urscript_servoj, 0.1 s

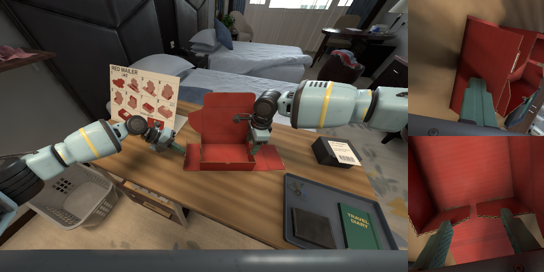R joints 124 33 -116 89 98 -70 -38, 552 -201 79, 1 -1 -100, 100 1 1, 64. L joints 89 39 -78 85 109 -55 31, 546 97 51, 0 -72 -70, 1 -70 72, 0. Torso joints 421. Base. Head 0 47. Camera 184 1 529, 68 0 -73, 0 -100 0
servoj([2.1681, 0.5810, -2.0172, 1.5521, 1.7066, -1.2156, -0.6592]) # right
rq_move(107) # right
servoj([1.5555, 0.6857, -1.3559, 1.4852, 1.9054, -0.9542, 0.5337]) # left
rq_move(255) # left
set_torso([0.421])
set_base([0.000, 0.000, 0.0000])
set_head([0.0000, 0.8192])

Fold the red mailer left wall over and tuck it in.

servoj([2.1458, 0.5731, -2.0245, 1.5302, 1.7100, -1.2102, -0.6739]) # right
rq_move(104) # right
servoj([1.5384, 0.6934, -1.3585, 1.4568, 1.9220, -0.9554, 0.4859]) # left
rq_move(254) # left
